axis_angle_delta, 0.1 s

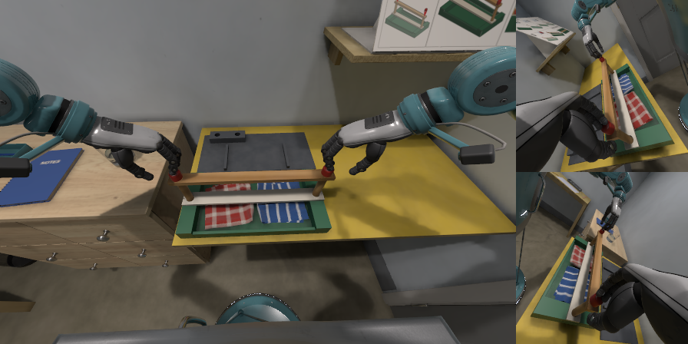R 421 -199 183, 0 0 -100, 38 93 0, 32, tips 15 23 125, 21 70 125, 5 70 126. L 422 202 183, 0 0 -100, -37 93 0, 31, tips 15 -24 124, 21 -70 125, 5 -70 125. Base. Head -2 52. Camera 184 -3 478, 62 -2 -79, -4 -100 0

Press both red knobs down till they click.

right position: 0.0 0.0 -0.9; gripper: 3.2; thumb: 0.0 0.0 0.0; index: 0.0 0.0 0.0; middle: 0.0 0.0 0.0
left position: 0.0 0.0 -1.0; rotation: 0.98 0.14 -0.13 0.1; gripper: 3.2; thumb: 0.0 0.0 0.0; index: 0.0 0.0 0.0; middle: -0.1 0.0 0.0
base: 0.0 0.0 0.0
head: 0.0 -0.1
